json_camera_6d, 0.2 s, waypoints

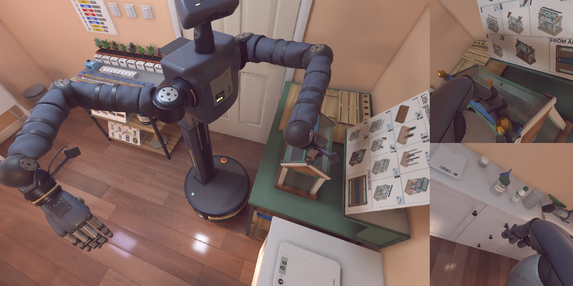R -331 221 566, 8 61 79, 77 47 -44, 96, tips 15 -12 123, 21 106 124, 4 106 125, -13 107 122, -28 104 102. L 347 51 724, 15 63 76, -79 54 -29, 17, tips 15 -30 124, 23 -61 125, 7 -64 125, -10 -40 65, -21 -39 59. Base. Camera 913, -8 -61 -79
{"right": {"position": [-0.331, 0.221, 0.566], "rotation": [0.637, -0.638, 0.433, 0.767, 0.468, -0.438], "gripper": 0.096, "thumb": [0.015, -0.012, 0.123], "index": [0.021, 0.106, 0.124], "middle": [0.004, 0.106, 0.125], "ring": [-0.013, 0.107, 0.122], "little": [-0.028, 0.104, 0.102]}, "left": {"position": [0.347, 0.051, 0.724], "rotation": [0.593, 0.562, -0.576, -0.792, 0.538, -0.291], "gripper": 0.017, "thumb": [0.015, -0.030, 0.124], "index": [0.023, -0.061, 0.125], "middle": [0.007, -0.064, 0.125], "ring": [-0.010, -0.040, 0.065], "little": [-0.021, -0.039, 0.059]}, "base": [0.000, 0.000, 0.000]}

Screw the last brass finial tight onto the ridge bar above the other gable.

{"right": {"position": [-0.332, 0.222, 0.566], "rotation": [0.638, -0.638, 0.431, 0.766, 0.468, -0.441], "gripper": 0.096, "thumb": [0.015, -0.012, 0.123], "index": [0.021, 0.106, 0.124], "middle": [0.004, 0.106, 0.125], "ring": [-0.013, 0.107, 0.122], "little": [-0.028, 0.104, 0.102]}, "left": {"position": [0.347, 0.051, 0.724], "rotation": [-0.019, 0.756, -0.655, -0.994, 0.059, 0.097], "gripper": 0.000, "thumb": [0.016, -0.042, 0.121], "index": [0.023, -0.056, 0.123], "middle": [0.006, -0.056, 0.122], "ring": [-0.010, -0.040, 0.061], "little": [-0.020, -0.040, 0.055]}, "base": [0.000, 0.000, 0.000]}
